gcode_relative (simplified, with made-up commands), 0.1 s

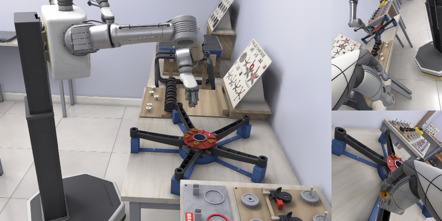R 580 -237 920, 1 1 -100, -10 -100 -1, 17, tips 16 34 134, 26 67 136, 7 68 135, -11 47 60. L 365 580 1092, 0 0 -100, -17 99 0, 4, tips 17 -36 122, 19 -66 124, 7 -47 80, -11 -43 71. Base. Camera -117 -1516 1620, 36 81 -46, 92 -38 4

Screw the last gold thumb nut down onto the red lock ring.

T1 G91 G1 X-1.3 Y-23.4 Z0.1 A0.0 B-0.1 C9.1 S2.1
T2 G91 G1 X0.0 Y0.0 Z0.0 A0.0 B0.0 C0.0 S3.6
